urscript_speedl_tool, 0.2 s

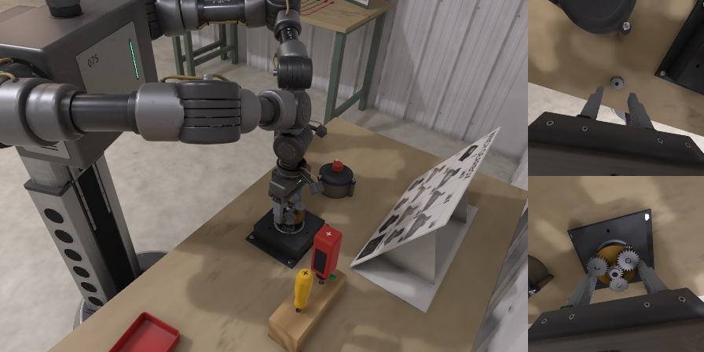R 72 690 683, 0 100 0, -62 0 -79, 71. L 84 701 883, 0 100 0, -50 0 -87, 44. Base. Camera 1616, 1 65 76, 100 -2 0

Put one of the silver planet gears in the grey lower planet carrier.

speedl(in_tool([-0.001, 0.007, -0.136, 0.00, 0.00, 0.00]), a=5) # right
rq_move(113) # right
speedl(in_tool([0.002, 0.007, 0.116, 0.00, 0.00, 0.00]), a=5) # left
rq_move(154) # left
set_base([0.000, 0.000, 0.00])
